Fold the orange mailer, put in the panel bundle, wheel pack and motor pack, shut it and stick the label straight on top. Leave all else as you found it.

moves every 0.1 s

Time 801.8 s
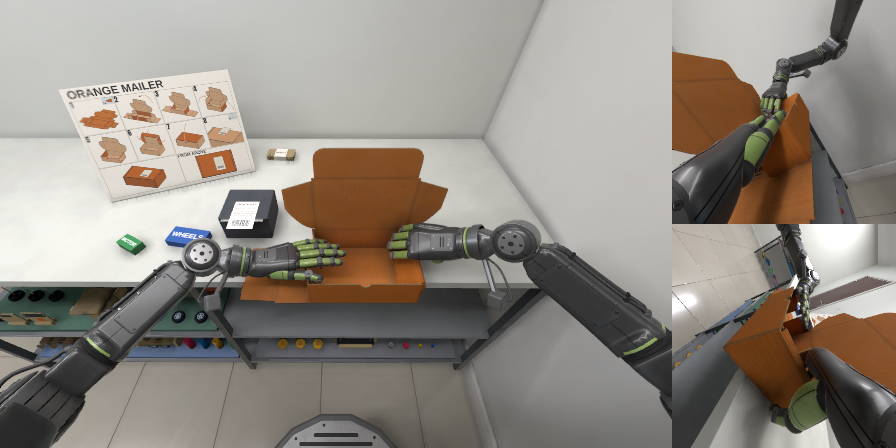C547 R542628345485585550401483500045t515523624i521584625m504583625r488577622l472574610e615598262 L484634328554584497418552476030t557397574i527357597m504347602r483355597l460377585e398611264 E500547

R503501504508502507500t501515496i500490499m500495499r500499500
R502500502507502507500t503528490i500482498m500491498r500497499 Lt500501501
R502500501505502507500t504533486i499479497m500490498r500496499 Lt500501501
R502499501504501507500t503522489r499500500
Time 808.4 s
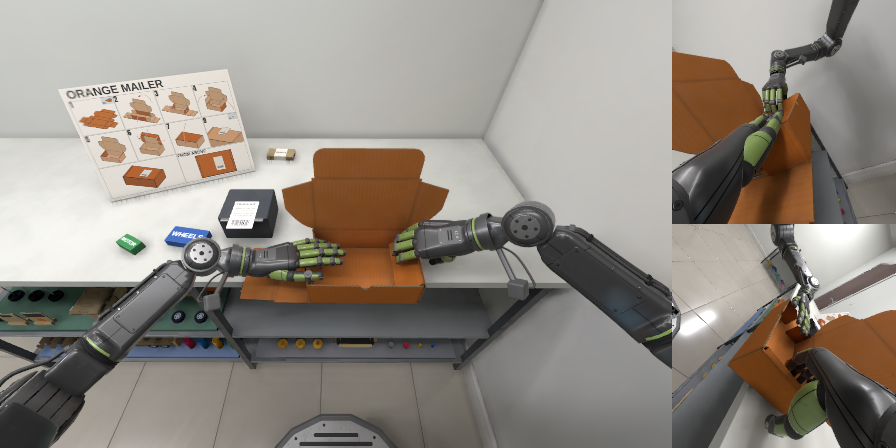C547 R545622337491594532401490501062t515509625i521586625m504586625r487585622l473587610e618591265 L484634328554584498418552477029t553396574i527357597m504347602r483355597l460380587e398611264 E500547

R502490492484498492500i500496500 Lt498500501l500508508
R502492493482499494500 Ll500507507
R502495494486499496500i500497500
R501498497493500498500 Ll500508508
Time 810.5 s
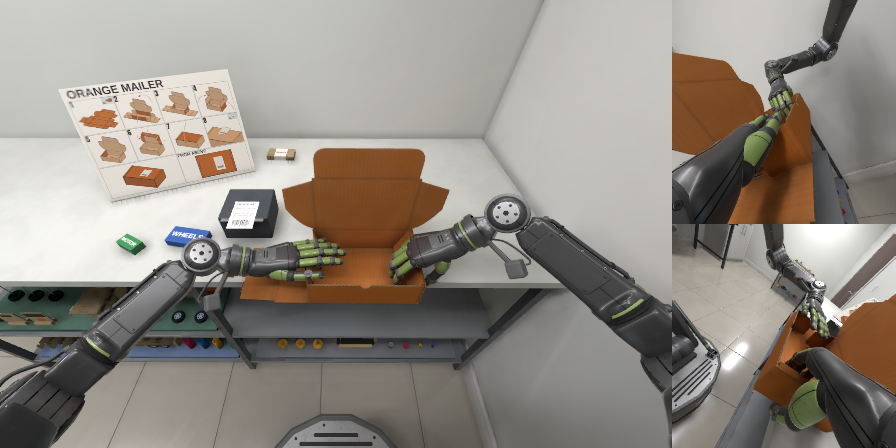C547 R543629327488599495401488500044t515525625i521585625m504583625r487579622l472575610e613593272 L484634328554584498418552477028t551395574i527357597m504347602r483355597l460376584e398611264 E500547

R502500500500500502500t500504500
R503500501500500502500t500504500l500501500
R503500500503501502500t499504500r501500500 Ll499511510
R503500499510502503500t499504500l500501500
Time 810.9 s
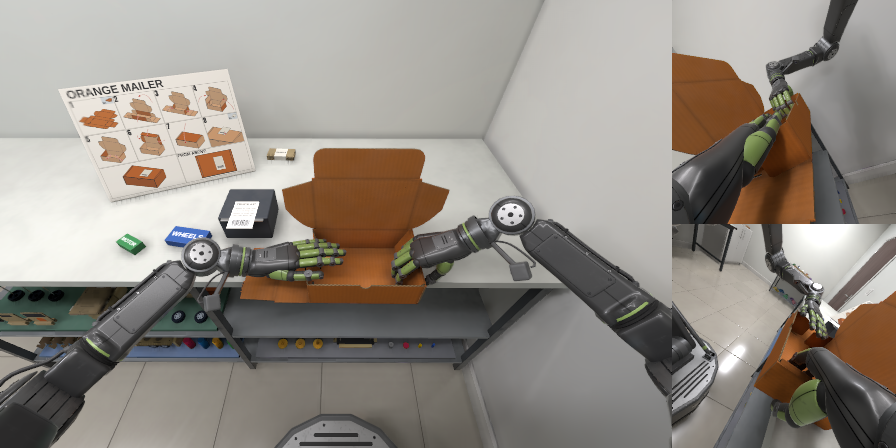C547 R544629327485599497401485500039t515530625i521585625m504583625r487581622l472577610e614593270 L484634328554584498418552477028t551395574i527357597m504347602r483355597l460378586e398611264 E500547

R503499499515503503500 Ll499510509
R502499499516503502500t500504500 Ll499508507
R501500499515503502500t500504500r500499500l500501500
R501500499515504504500t500504500
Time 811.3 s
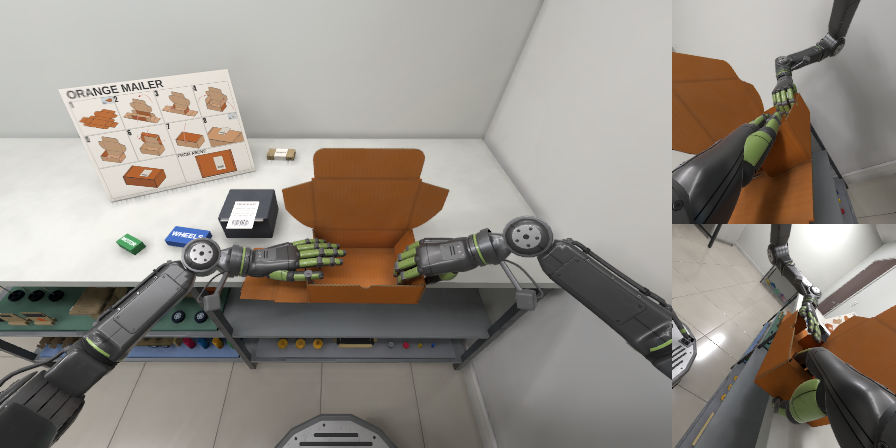C547 R544629328482597517402481500035t515534625i521585625m504584625r488581622l472578609e619593261 L484634328554584498418552477028t551395574i527357597m504347602r483355597l460378586e398611264 E500547

R501500500516504505500t500504500r499500500e512493476
R501501500516504504500t500504500 Ll500507508
R500501499512503503500t500504500l500501500
Rt500504500
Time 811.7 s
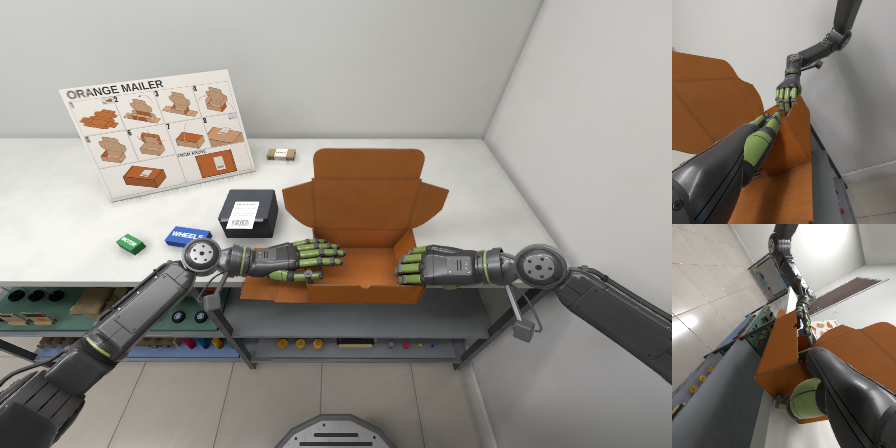C547 R544629328477588542403475500030t515539625i521585625m504584625r487582622l472580609e623590252 L484634328554584497418552477028t551395574i527357597m504347602r483355597l460376584e398611264 E500547

Rt500502499i500499500r501500500l500501500
Rt502516493i500491499m500495499r501498499 Ll500509509
Rt504530484i499482498m500491498r501495499l500499500
R498499501496499499500t505537478i499478497m500488498r500494499
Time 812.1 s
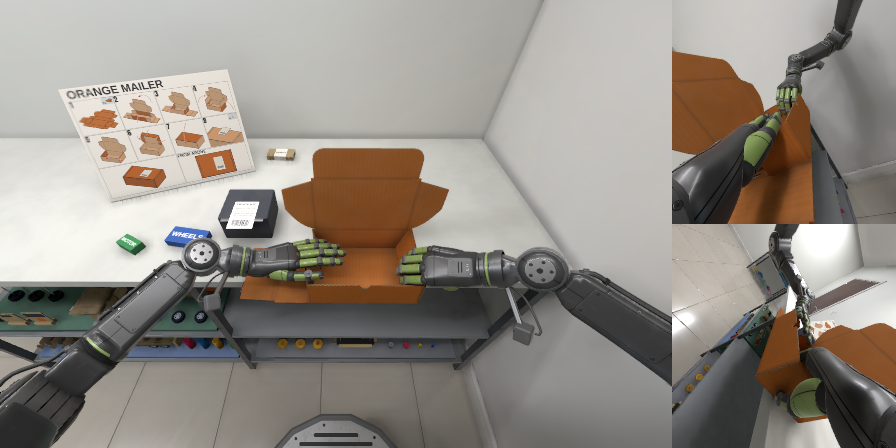C547 R545629328477588542403475500018t515546622i521578625m504579624r488580621l472580610e623590251 L483634328554584497418552477028t551395574i527357597m504347602r483355597l460377585e397611264 E500547

R492498501489497496500m500492499r500495500 Ll500509509
R489497501483496495500t506534480m500495500r500495500l500499500
R488497501481495495500r500495500
R489497501481496496500i500489497m500497499r500497500l500499500
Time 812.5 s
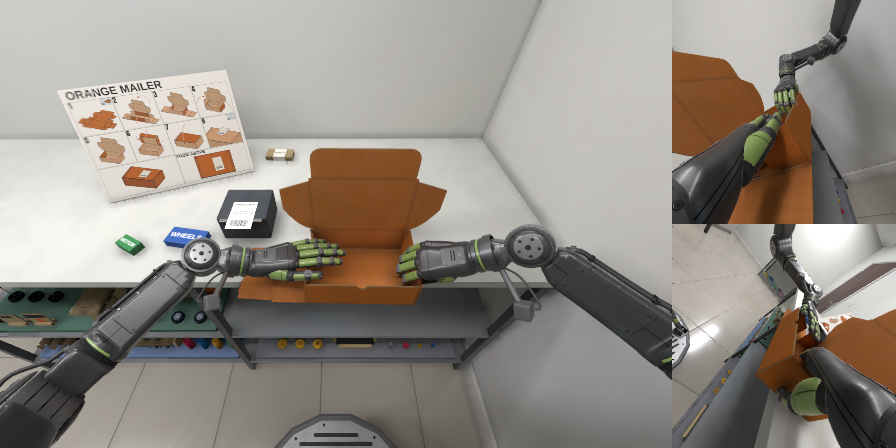C547 R544630328484596522401483501006t515550622i520571624m504572624r488573621l472579609e619592261 L483634328554584498418552476028t551395574i527357597m504347602r483355597l460377585e397611264 E500547

R490496502481497498500t505535481i500486497m500495499r500496500l500499500
R491497502484497499500t505535480l500499500
R493498502487497500500r500499500l500499500
R493498502491498501500t505536478r500503500l500499500
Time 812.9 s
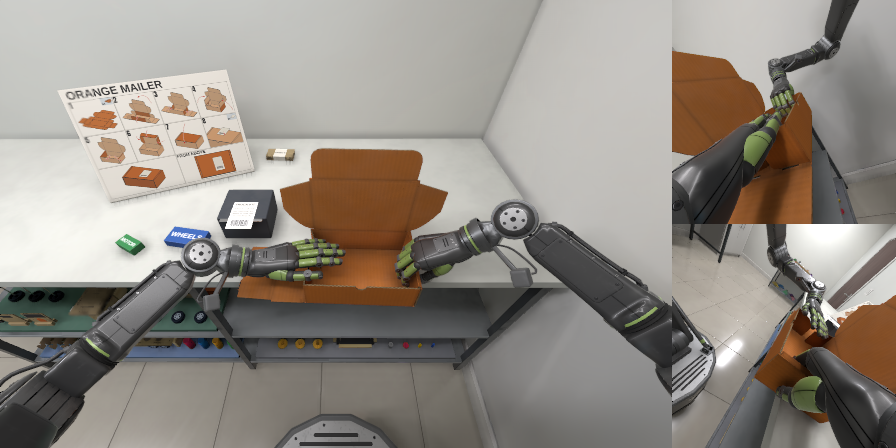C547 R544629327487599501401487501005t516550623i521570625m504571623r488571621l472578609e614593270 L483634328554584498418552476028t551395574i527357597m504347602r483355597l460377585e397611264 E500547

R492498501l500498500
Rr500499500 Ll501509509
Rr500495499
Ri499486496l500499500
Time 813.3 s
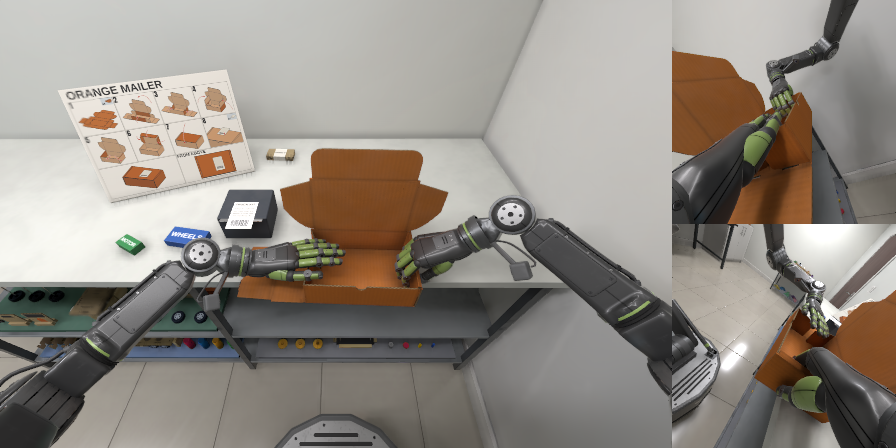C547 R544629327487599496401487501005t516551623i521570625m504571624r488571621l472576609e613593271 L483634328554584498418552476028t551395574i527357597m504347602r483355597l460377585e397611264 E500547

R493499499503501502500m500496499r500501500
R496500495509504502500r500503501l500499500
R497500494514505503500r500501500l500499500 Ll500508508
R498500496515504504500r500498500
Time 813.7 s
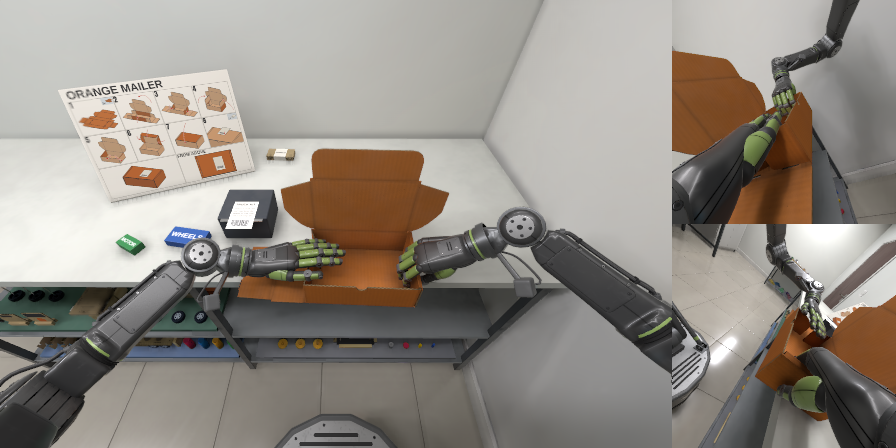C547 R545629327485599509401485503004t515552623i520571625m504572624r488573621l472576609e617592264 L483634328554584498418552476028t551395574i527357597m504347602r483355597l461377585e397611264 E500547

R498500498515503505500m500494498r500497499l501498500
R498500499516503505500i500485496r500496499
R498500499517504505500t505533479r500497499
R499500499519504505500
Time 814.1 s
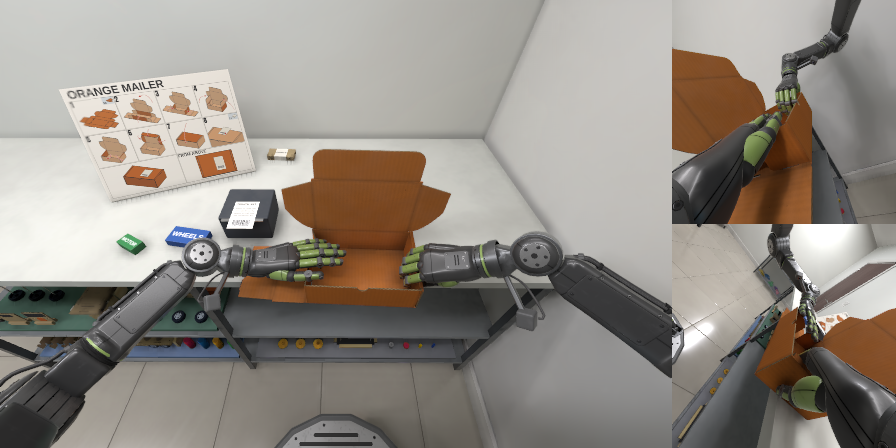C547 R545629327482594528402481504004t516551623i520570624m504572624r488573621l472576609e622590255 L484634328554584498418552477028t551395574i527357597m504347602r483355597l461377584e398611264 E500547

R499500500514502504500 L499505497l499509509
R499500501505500502500t503535478i500486496r500495499l500497500 L499493498l498510510
R499500502500499502500 L497481500497499503500t502500500l497510510
L494472501501497503500t503500499
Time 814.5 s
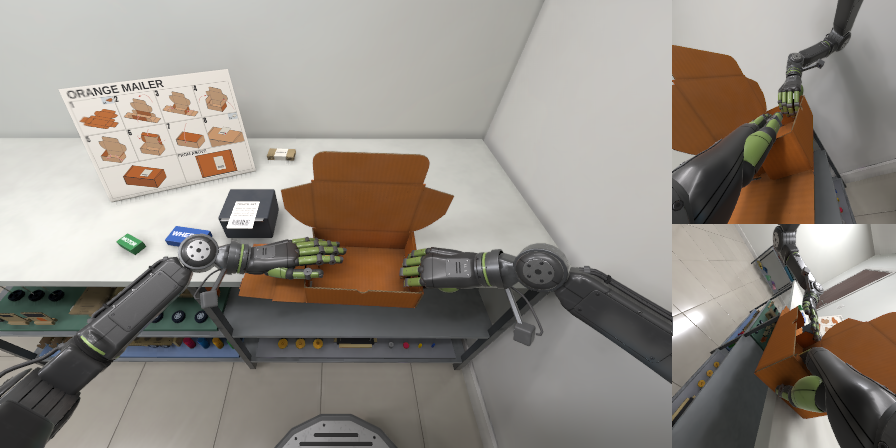C547 R545629326483591539402480503004t517552623i521570624m504572624r487573621l472576609e624589252 L483630327552585497417550476029t552396575i527357597m504347602r483355597l460383591e396609265 E500547

R499500503 L491467502504496502500t504500499l499502502
R499499504t502532480r500497500l500499500 L489466501506496502500l501498498
R499499505t501531480i500483496r500499500l500501500 L491473500506497502500l501494495
R499499506i500480495m501490497r501495499l500497500 L496486500t501501500l501493494
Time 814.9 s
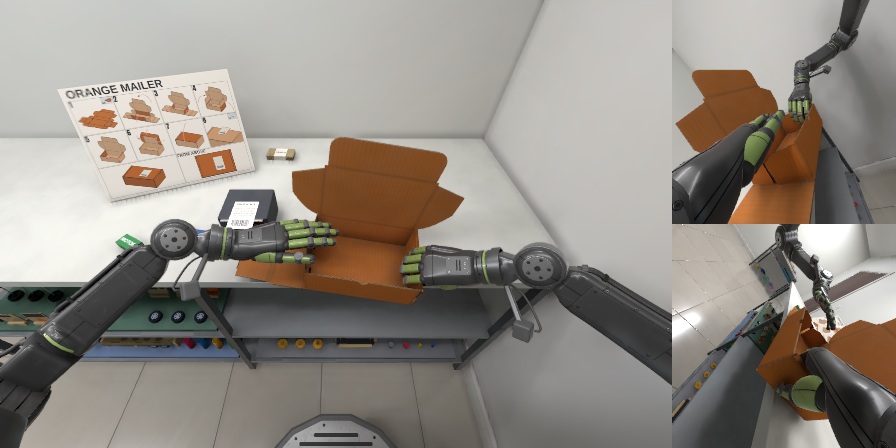C547 R545630328481590539403478503003t517554622i520572624m504572624r487573621l472575609e623591252 L479617328549587507416549476029t556396574i527357597m504347602r483355597l460383591e390603264 E500547

R499499505t501532480l500497500 Lt500500501l500495494
hold
hold
hold
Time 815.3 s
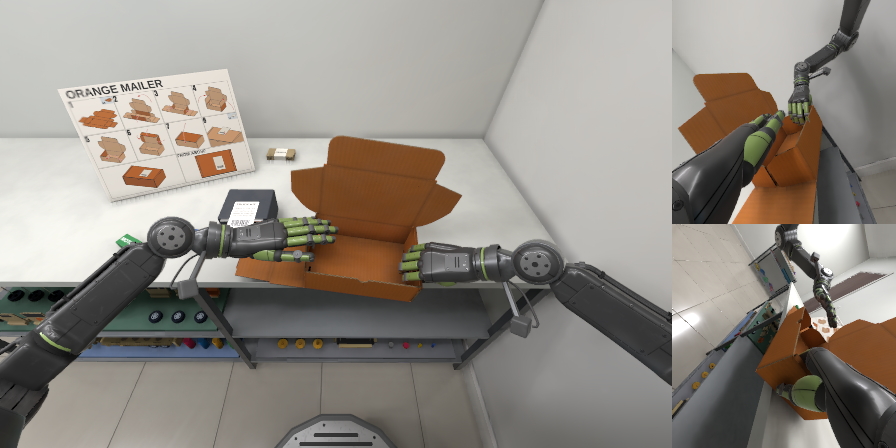C547 R545629330481590539403478503003t517553623i521571625m505571624r488572621l472573609e622591253 L479616328549587507416549476030t556396575i527357597m504347602r483355597l460380588e390603264 E500547

hold
R500500500
L499499498
L498499498
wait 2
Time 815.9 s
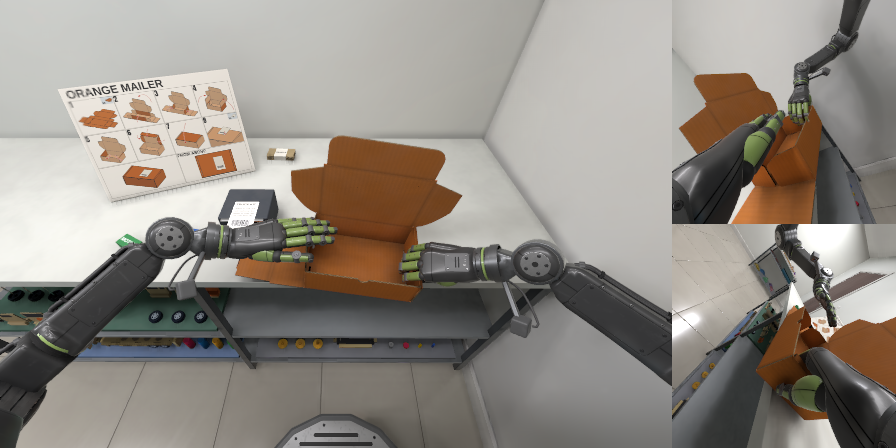C547 R545629330481590539403478503003t517553623i521571625m505571624r488572621l472573609e622591253 L479616328549587507416549476030t556396575i527357597m504347602r483355597l460380588e390603264 E500547

hold
Rt500533479m500490497l501498500 Lt504502500i500501501l500498498
Lt524521508i498504503m500503502r500501501
Lt529553525i496508507m500508504r501502502l501497496
Lt507584537i495511508m500517506r503508505l505498497
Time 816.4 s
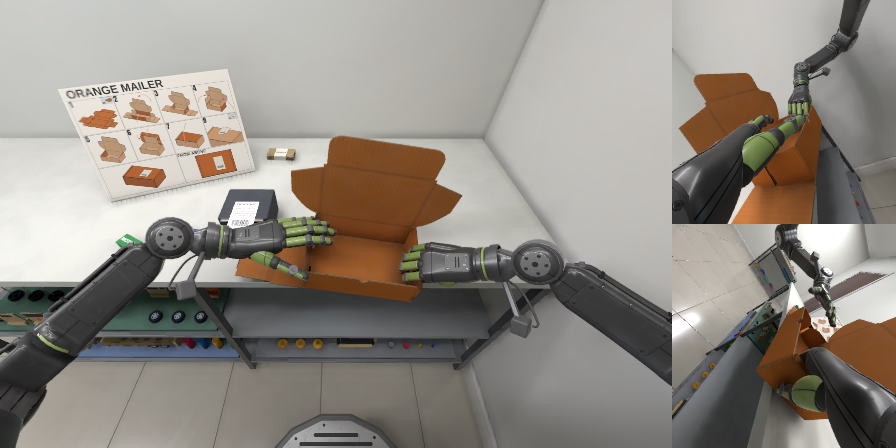C547 R545629330481590539403478503003t517553623i521571625m504571624r488572621l473573609e622591253 L479616328549587507416549476059t583432593i524363602m504354606r483357599l461378587e390603264 E500547

Lt464599531i496509506m500517503r504509504l507497497
Lt435586508i498505503m500509500r503510503l507497496
Lt445552493m500505499
Lt471525488r501503501
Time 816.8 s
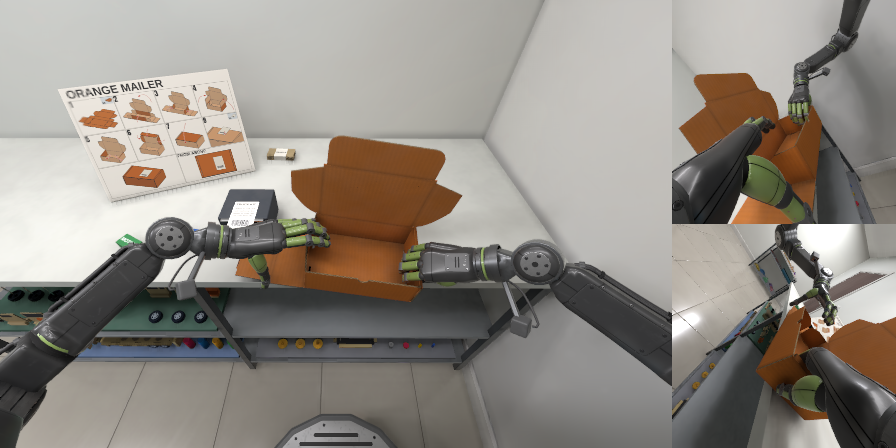C547 R545629330481590539403478503003t517553623i521571625m504571624r488572621l473573609e622591253 L479616328549587507416549476096t520531612i521370607m505369608r487369604l469377586e390603264 E500547

Lt494509492
Rt499533480 Lt495503496
R500500500500500499500 Lt498493506i500512510m499512510r500512510l502511511
R501499501498499498500 Lt498488509l502512511
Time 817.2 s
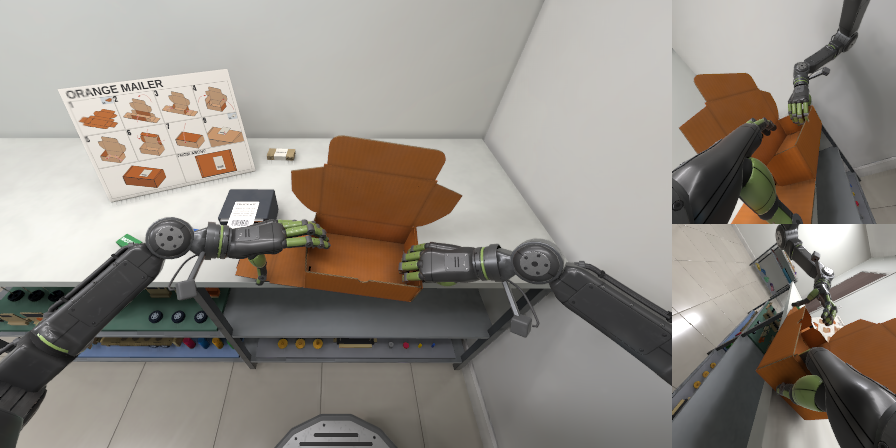C547 R545629330481590539402479502003t516553623i521571625m504572624r488572621l473573609e622591254 L479616328549587507416549476096t515532610i521376613m504376614r488376610l471384593e390603264 E500547

R501499502497498497500 L506497501500500502500t500489508i500513509m500512509r500512509l501512510
R501499502497497496500 L516493505501501504500t500492505i500513508m500512508r500512508l500511508
R502499502497497496500 L523490507502502506500t500495503i500512507m500512507r500512507l500510507
R502499502497497497500 L525490508502502507500t500496503i500511506m500512505r500512505l501509506
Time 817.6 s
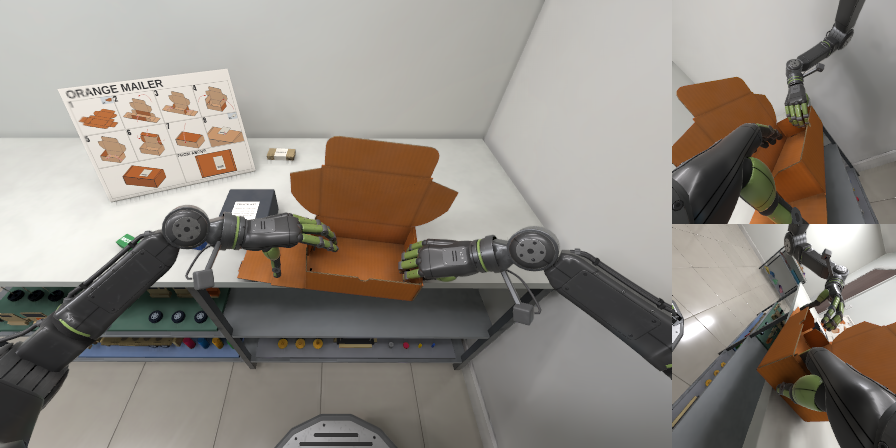C547 R546629330485593533401485499003t517554623i521571625m504571624r488571621l473572609e621591257 L486613330543590508413543478096t515521618i521392623m504392624r488391620l472398604e393602270 E500547

R502499502497497497500 L525489507503502507500t500496502i500512503m500512502r500512502l501508504
R502499501497497496500 L524489507503502507500t500495503i500511501m500511500r500511501l500508504
R501499500498498497500t498532480i500480494 L524489507502503506500t500492504i500512500m500512500r500512500l500507503
R500499500499499499500l500498500 L525489507502503506500t500490504i500512500m500512500r500512500l500508503
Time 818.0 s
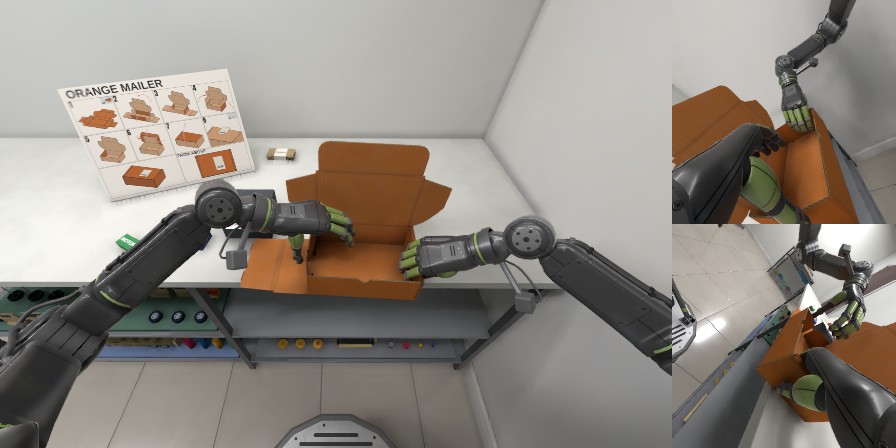C547 R546629331488595529401489496003t517554623i521571625m504571624r488571621l473572609e620591261 L496609334534594509408535483092t515514622i521408625m504407625r488407622l472408608e402600283 E500547

L524489506502502507500t500489503i500506500m500511500r500511500
L524489506502502507500t500490501i500506500m500505500r500505500l500504501
L524490506502502506500t500488500m500503500r500503500
L523491507503502506500t500487500
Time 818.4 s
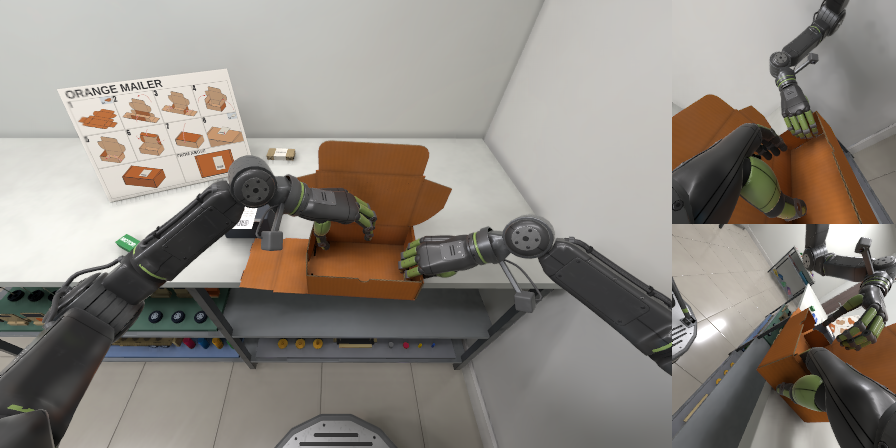C547 R546629331488595529401489496003t517553623i521571625m504571624r488571621l473571609e619592261 L506606337524596511404525487068t515499624i521416625m504415625r488415622l472413610e412595293 E500547

L522493506502502505500t500496501i500503500m500502500
L520498505502502503500t501484501i500509500m500505500
L519502504501502502500t500494500i500502500m500501500
Rt497531480m501489496l500499500 L518503504501502501500t501483498i500506499m500503499
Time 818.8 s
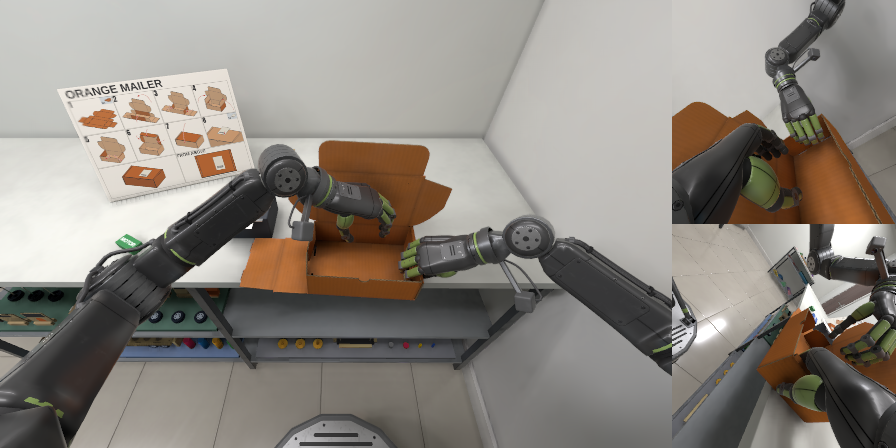C547 R546629331488595529401489496003t517553623i521571625m504571624r488571621l473571609e619591261 L515606340519597512403520490052t515486625i521421625m504418625r488415622l472413610e422592300 E500547

L518503504501502501500t500500499i500497500m500499500
L518504503501502501500t500506500i500495501m500498501
L517506503i500494501m500497501
L517506504501501500500
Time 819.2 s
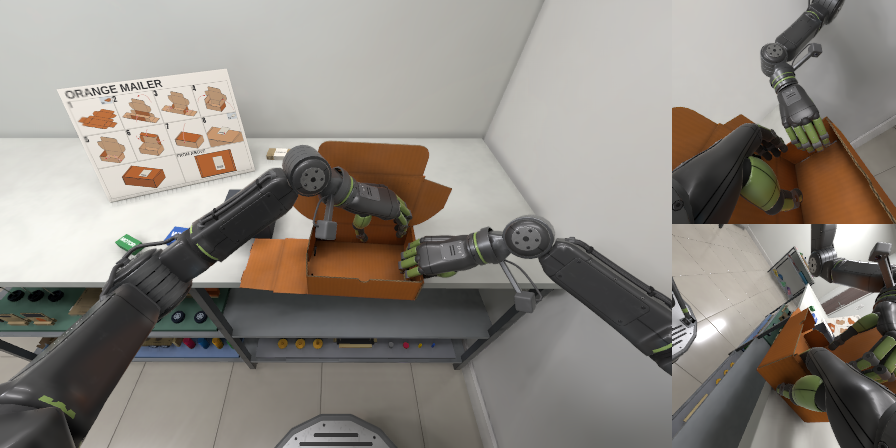C547 R546629331488595529401489496003t516553623i521571625m504571624r488571621l473571609e619591261 L523608342518598513402519493058t515489625i521417626m504416626r488415622l472413610e429592302 E500547

L513504502501501500500
L505501500501501500500
hold
hold
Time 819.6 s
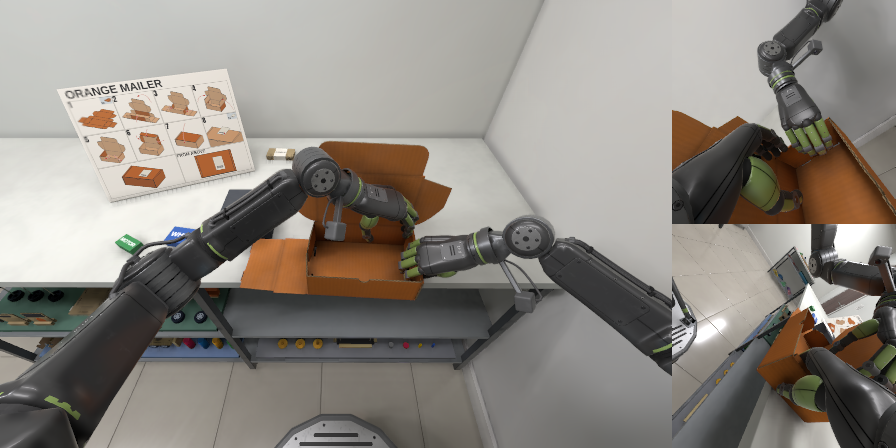C547 R546629331488595529401489496003t516553623i521571625m504571624r488571621l473571609e619591261 L526609342518597513402519494059t515490625i521417626m504416626r488415622l472413610e432592303 E500547

hold
Rt496531480r500497500l501500500
hold
hold
L499498499
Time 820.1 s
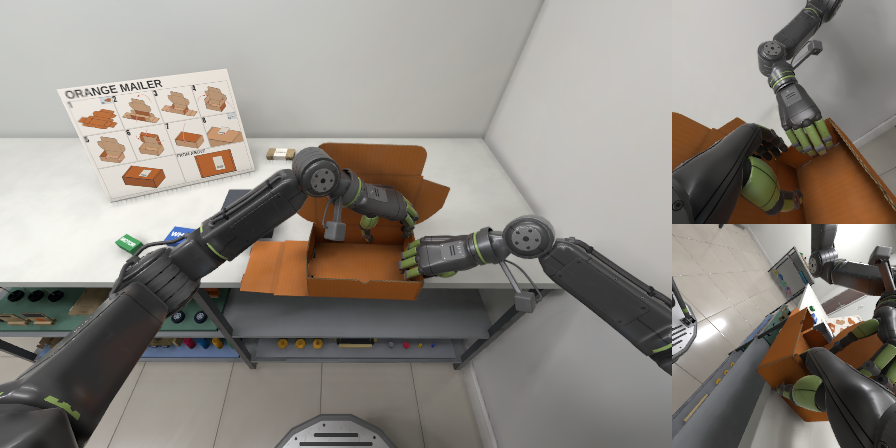C547 R546629331488595529401489496003t516553623i521571625m504571624r488571621l473572609e619591261 L526609342518597513402519494059t515490625i521417626m504416626r488415622l472413610e432592303 E500547

R500499499
hold
L499499499
L501500499
L509503500500501500500
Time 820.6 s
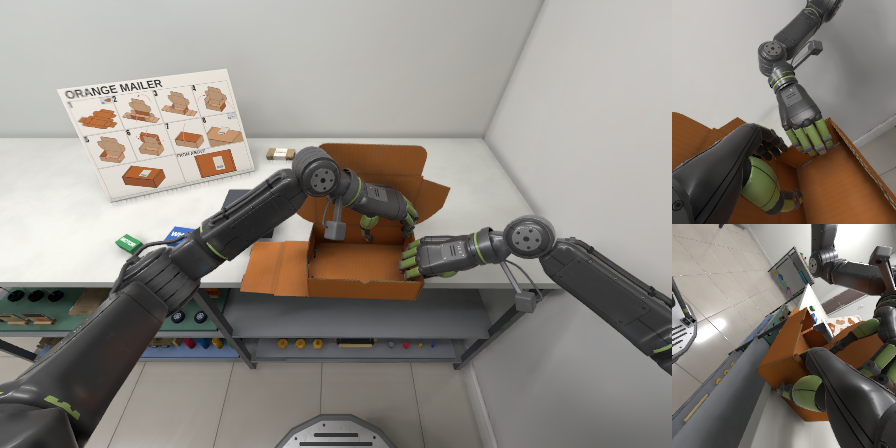C547 R546629331488595529401489496003t516553623i521571625m504571624r488571622l473572609e619591261 L526609342518597513402519494059t515490625i521417626m504416626r488415622l472413610e433592303 E500547

L517507501500502500500
L516511501500502500500
L509514500500502500500
L503514499
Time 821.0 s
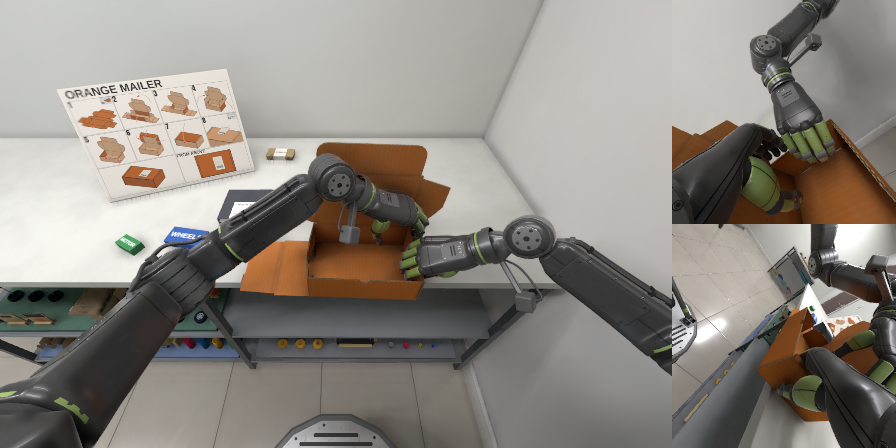C547 R546629331488595529401489496003t516553623i521571625m504571624r488571622l473572609e619591261 L532614343518598512402519497059t515490625i521416626m504416626r488415622l472413610e438593303 E500547

L500514499l500500499
R499502499 L499515499
R499504499 L498517499
R499504499 L497517500i501502500m500501500
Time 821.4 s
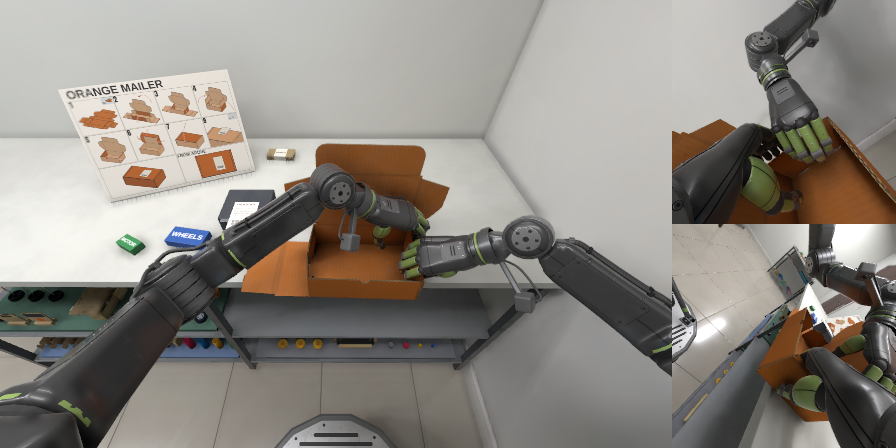C547 R546629331488595529401489496003t515553623i521571625m504571624r487571622l473572609e619592262 L533617344521597514402522498061t515490625i520413626m503415624r488415622l472413609e438595302 E500547

L497515500i501504500
Rt497531481r501495499 Lm501501502
Li501505500m501501503
L496512500i501505500
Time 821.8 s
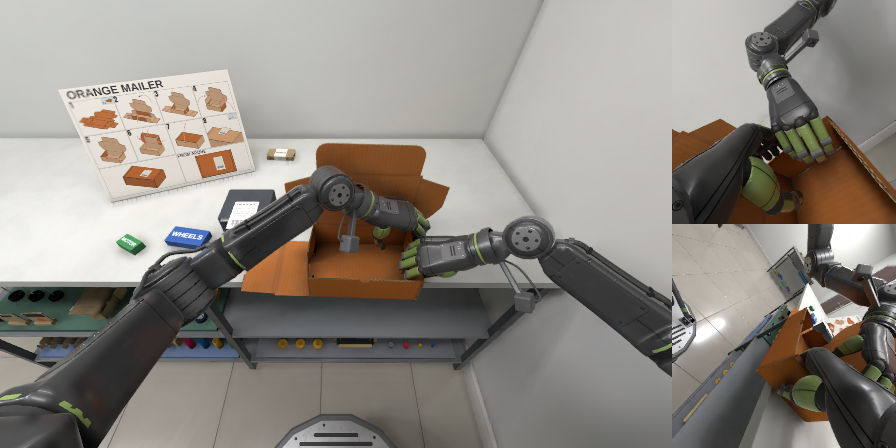C547 R546629331488595529401488496003t515553623i520571625m504571624r488571622l473572609e619592262 L533617344522596514403523498061t515490625i521414625m504416623r488415622l472413609e438596302 E500547

L496501500497501506500i500506500m501501504
L496491501497503506500
L496491501498503504500i500507500l500501501
L495497501
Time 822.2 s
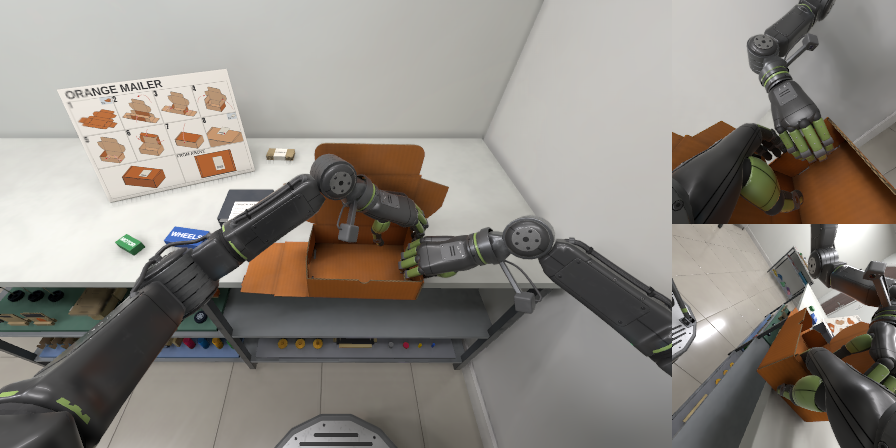C547 R546629331488595529401488496003t515553623i520571624m504571624r488571622l473572609e619592261 L532615344518598511402518500058t515490625i521418625m505416627r488415622l473413609e439593303 E500547

L495506500m500500499
L497513500i500501500
L497518500m499500499
L497522500i500502500m499501499
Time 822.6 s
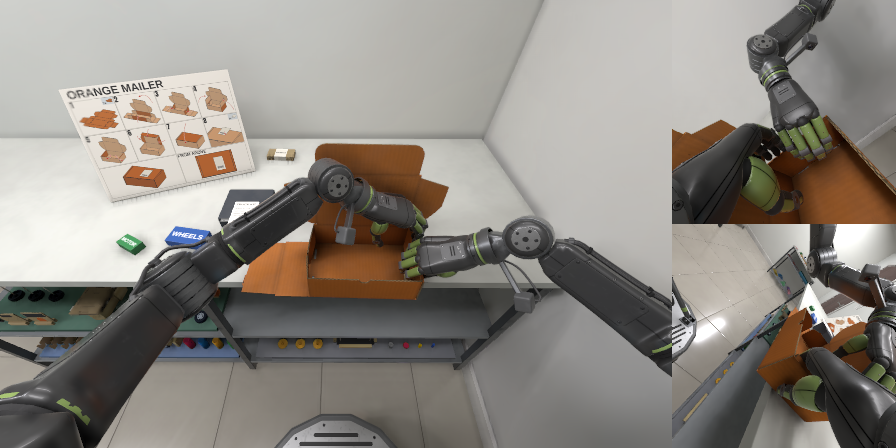C547 R546629331488595529401489496003t515553623i520570624m504571624r488571622l473572609e619592262 L532616344521597511402521501061t515490625i521414625m504414626r488415622l473414610e439594303 E500547

L497521500l500499500
Lm500503500
Li500507501
Lm500504501
L495514500i501508501
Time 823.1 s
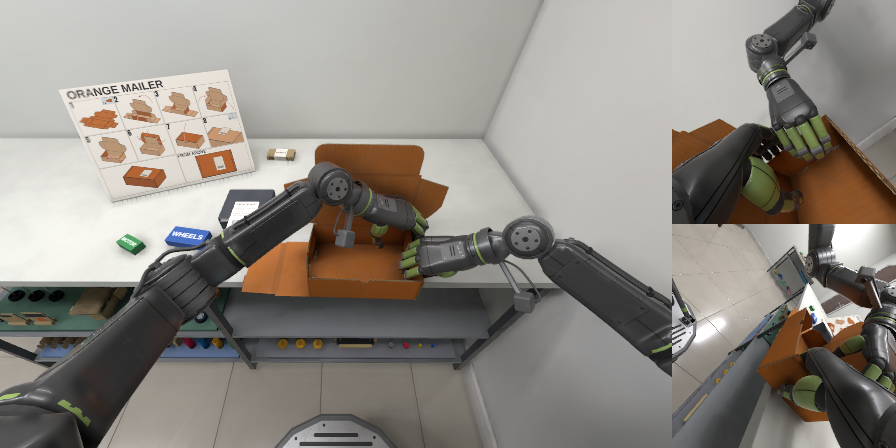C547 R546629332488595529401489496003t515553623i520571624m504571624r488571622l473572609e619592262 L532617344522597511403522501062t515490625i521413625m504414624r488415622l473413610e439595303 E500547

L495502501498500508500i501509501m500505501e503488507
L496490502497501510500i501510501
L496490502498501509500i500511501m501507501
L495496500499500506500i500509500m501505500l499498499
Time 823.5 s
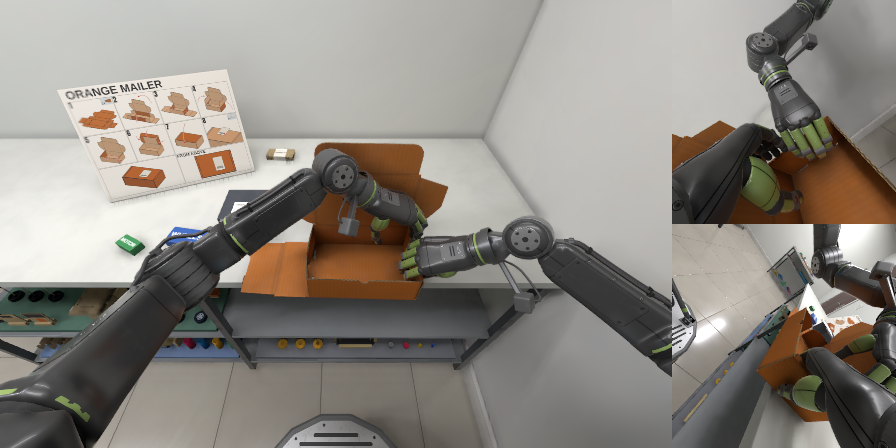C547 R546629331488595529401488496003t515553623i520571624m504571624r488571622l473572609e619592261 L531614344514599508401514502058t515490625i521417626m504418625r488415622l473413610e440590305 E500547

L496506500m500499500
L497513500m500497500l499500499
Rt498531482i500482495r500496499l499499500 L496519500500500502500m500497500l499501500
L496523500
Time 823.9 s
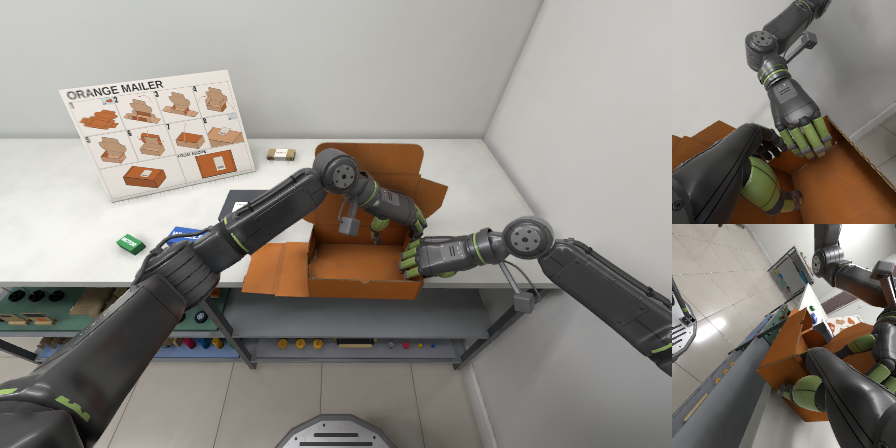C547 R546629331488595529401489496003t515553623i520570624m504571624r488571622l473572609e619592262 L531615345514599509401514502059t515490625i521416625m504417626r488415622l473413609e440590305 E500547

L496523500i500508500l499501500
Rt499531481l501498500
hold
Li501509501l500502501
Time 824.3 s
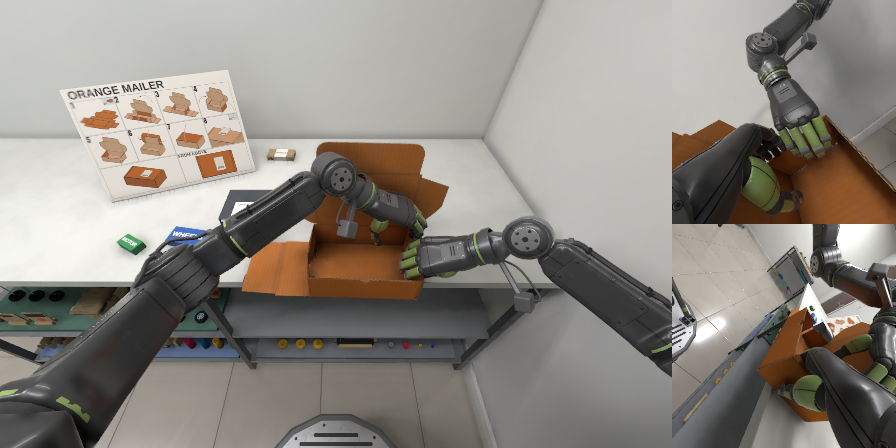C547 R547629332488595529401489496003t515553623i520571625m504571624r488571622l473572609e619592262 L531615345517598509401516502060t515490625i520415625m504416625r488415622l472414609e440591305 E500547

Rt500524487i501486496m500492497r500497499 Li501510501
R496502500t499508496i500495499m500497499r500499500l500499500 Ll500501501
R494500500t500499500i500501500m500501500r500501500l500501500 Ll500499500
R493500500t499498500i500504500m500504500r500504500l500504500 Li501511501m500499500
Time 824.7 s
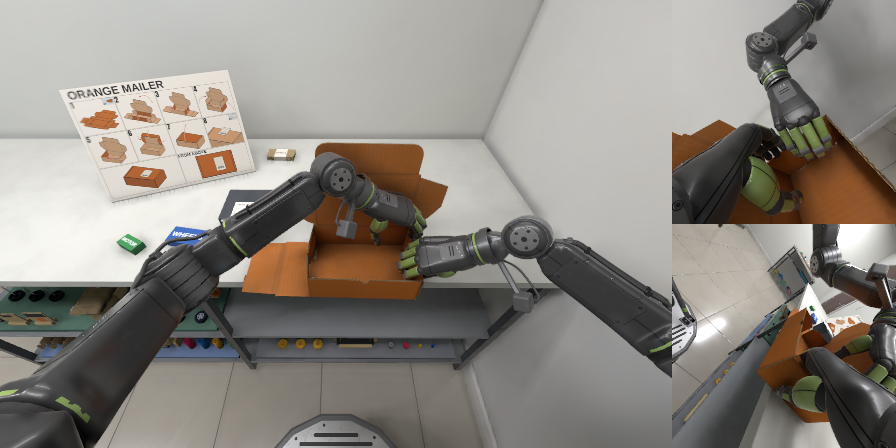C547 R546629331488595529401489496006t515549624i520570624m504571623r487571622l473572610e619592263 L531615345517598509401517502060t515490625i521414625m504417625r488415622l473415610e440591305 E500547

R494500501t500497499i500506500m500506500r500506500l500506500
R495501501t500477499i500518500m500517501r500514500l500515500
R497501501t501466498i500524500m500519502r500515500l500515499 Li501513500m500498501
R500500501t500466498i501523499m500512501r500508500l500507499 Lm500498501
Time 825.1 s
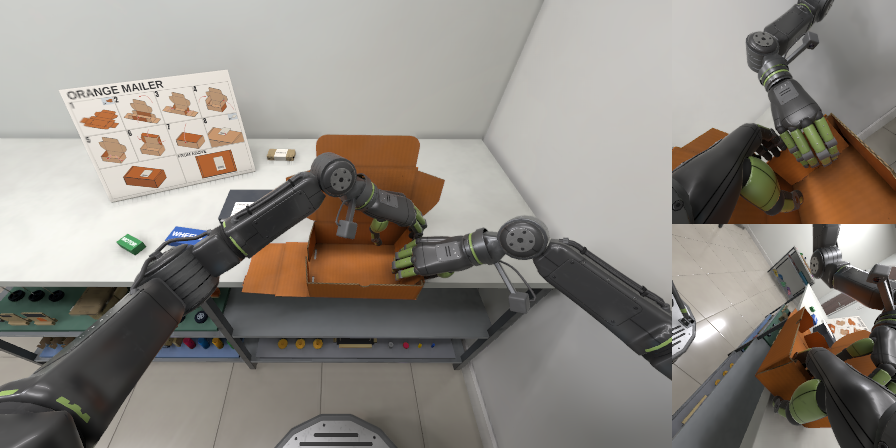C547 R544629331488595529401489496035t515535624i520585625m504584625r487582622l472585610e618593263 L531615345517598509401517502060t515490625i521413626m504417625r488415622l473414609e440591305 E500547

R502500501t500484500i501506500m500502500r500499500l500498500 Li501514500m500497501
R502500501t499497501i500493501r500494500l500495500 Li501515500
R502500501i500488501r500494500l500496500 L496519500
R502500501i500489500m500498500r500495500 L495513500i501516500
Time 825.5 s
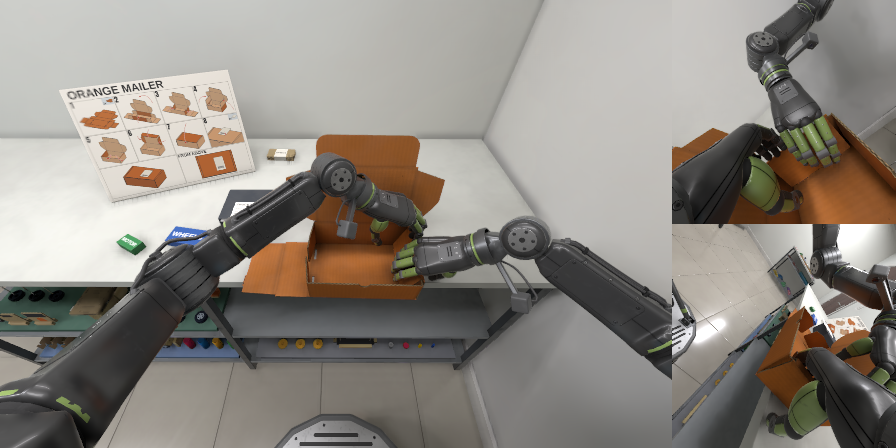C547 R545629331488595529401489496064t515512624i521592626m504590625r487584622l473584609e619592262 L531615345517598509401517502060t515490625i521413626m504417625r488415622l473414609e440591305 E500547

Ri500490500m500496500r500496500 L495505500i501516499m499496501
Ri500492500m500493500 L496498500i501517499
Ri500494500m500493500 L497491500
Ri500494500 L497492499i500515499
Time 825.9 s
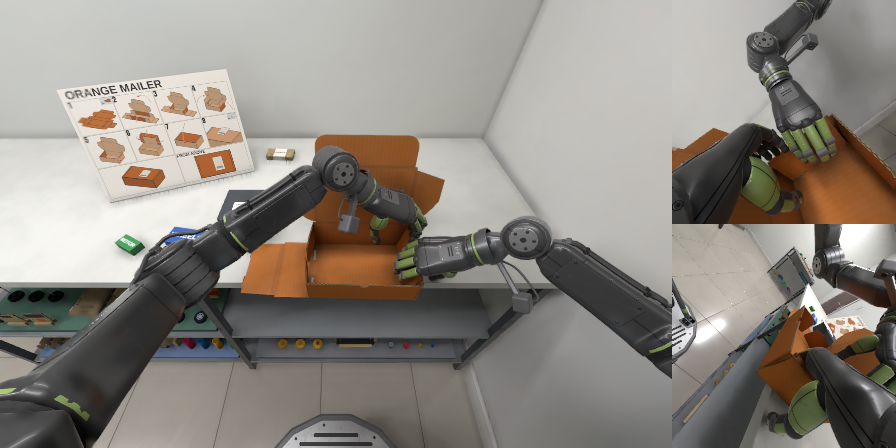C547 R545630331488595529401488496055t515513624i521583625m504583625r487580622l473583609e618592261 L530614344512599508401512501056t515490625i522425625m503414626r488415622l473414609e440589305 E500547

L498495498i500498500m501501500
Ri500496500r500501500 Li499489501m501502500
Li499488501
Lm500502499
